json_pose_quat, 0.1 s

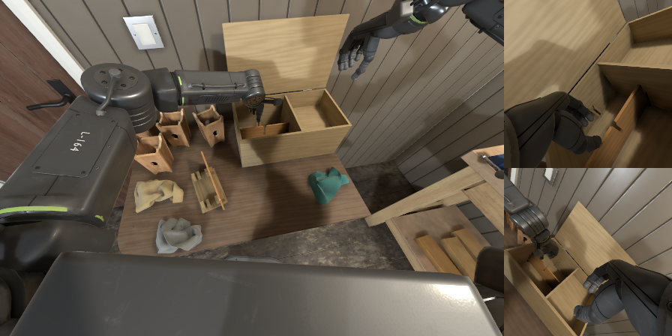R 543 -206 401, 0 0 -100, 92 40 0, 30, tips 13 18 104, 17 61 105, 4 61 105, -11 61 102, -23 63 92. L 649 1 165, -1 -3 -100, -100 7 1, 25, tips 13 -21 105, 18 -58 105, 3 -58 105, -10 -58 103, -23 -60 92. Base. Head 3 57. Camera 124 2 612, 54 3 -84, 5 -100 0
{"right": {"position": [0.543, -0.206, 0.401], "rotation": [0.000, -0.549, -0.836, -0.002], "gripper": 0.030, "thumb": [0.013, 0.018, 0.104], "index": [0.017, 0.061, 0.105], "middle": [0.004, 0.061, 0.105], "ring": [-0.011, 0.061, 0.102], "little": [-0.023, 0.063, 0.092]}, "left": {"position": [0.649, 0.001, 0.165], "rotation": [0.016, 0.680, -0.733, 0.007], "gripper": 0.025, "thumb": [0.013, -0.021, 0.105], "index": [0.018, -0.058, 0.105], "middle": [0.003, -0.058, 0.105], "ring": [-0.010, -0.058, 0.103], "little": [-0.023, -0.060, 0.092]}, "base": [0.000, 0.000, 0.000], "head": [0.051, 1.002]}

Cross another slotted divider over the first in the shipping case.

{"right": {"position": [0.543, -0.206, 0.402], "little": [-0.024, 0.063, 0.092]}, "left": {"position": [0.637, 0.010, 0.217], "rotation": [0.006, 0.651, -0.759, 0.003], "thumb": [0.013, -0.020, 0.105], "middle": [0.003, -0.057, 0.105]}}
